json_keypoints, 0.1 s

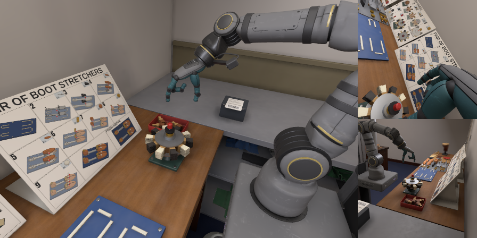R 379 -37 248, 4 2 -100, 82 56 4, 48, tips 12 -2 103, 13 80 104, 5 36 62. Base. Camera 209 430 486, 30 -80 -53, -92 -38 6
{"arm": {"points": [374.4, -38.7, 367.6, 351.0, -56.0, 246.4, 406.8, -17.8, 249.1], "thumb": [12.5, -1.9, 103.3], "index": [12.5, 80.4, 104.4], "middle": [5.3, 36.3, 62.0]}, "base": [0.0, 0.0, 0.000]}

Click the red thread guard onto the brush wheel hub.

{"arm": {"points": [366.4, -37.6, 379.7, 341.5, -54.2, 258.6, 398.0, -17.2, 260.8], "thumb": [12.5, -2.1, 103.3], "index": [12.6, 79.9, 104.1], "middle": [5.3, 36.5, 61.7]}, "base": [-0.1, 0.0, 0.000]}
